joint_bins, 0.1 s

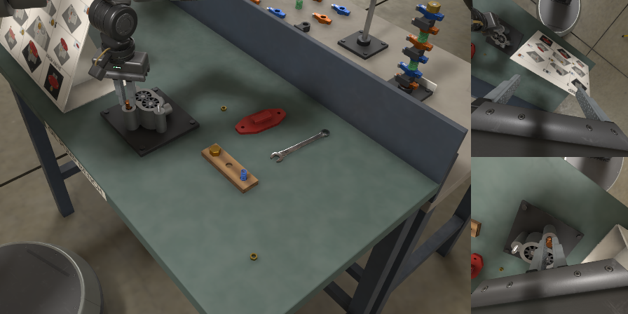R joints 86 46 -115 128 -69 -19 147, 371 -296 95, 0 0 -100, -38 92 0, 12. L joints 148 -7 -130 98 -33 51 -160, 457 -8 447, 0 0 -100, 0 100 0, 110. Torso joints 852. Base. Camera -260 -934 803, 61 34 -72, 50 -86 2

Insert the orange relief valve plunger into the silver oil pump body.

127 128 128 127 129 127 127 16 128 128 128 128 128 128 128 255 128 128 128 128
